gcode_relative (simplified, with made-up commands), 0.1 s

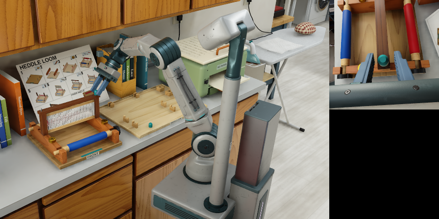R 587 52 203, 18 63 -76, 96 -28 0, 34. Base. Camera -546 1293 1017, 47 -75 -47, -83 -55 5

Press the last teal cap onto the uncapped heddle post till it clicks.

G4 P0
